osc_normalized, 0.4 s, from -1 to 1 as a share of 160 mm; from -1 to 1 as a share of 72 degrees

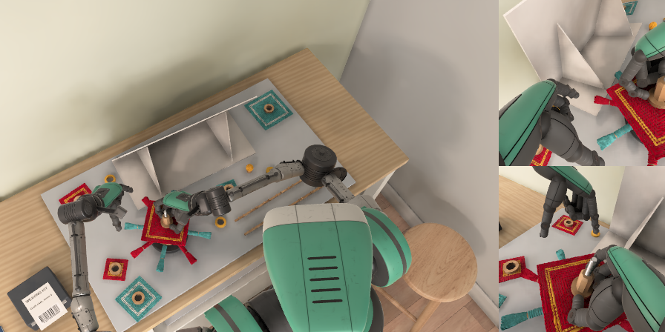R 471 170 907, -8 42 -90, 98 19 0, 18, tips 17 24 107, 17 68 108, 6 45 63, -11 43 56, -22 42 51. L 566 246 922, -18 -18 -97, -72 70 0, 72, tips 15 12 123, 15 -106 124, 6 -44 75, -10 -40 66, -21 -39 59. Base. Camera -45 374 2261, 35 -33 -88, -57 -82 8

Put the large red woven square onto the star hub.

[0.000, 0.002, -0.205, 0.000, 0.000, 0.000, 0.95, 0.000, 0.000, 0.000, 0.000, 0.000, 0.000, 0.000, 0.000, 0.000, 0.000, 0.000, 0.000, 0.000, 0.000, 0.000, 0.000, 0.000, 0.000, 0.000, 0.000, 0.000, -0.49, 0.000, 0.000, 0.000, 0.000, 0.000, 0.000, 0.000, 0.000, 0.000, 0.000, 0.000, 0.000, 0.000, 0.000, 0.000, 0.000, 0.000, 0.000]
